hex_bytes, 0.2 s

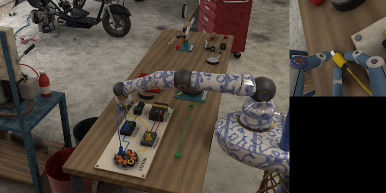R -103 993 1599, 4 72 69, 24 67 -71, 29, tips 0 -23 147, 20 12 147, -19 11 146. Base. Camera 1857, 0 51 86, 100 0 0

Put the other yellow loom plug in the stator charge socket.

7F881080D800800800DCE80080F7F4800800800800800800800800800
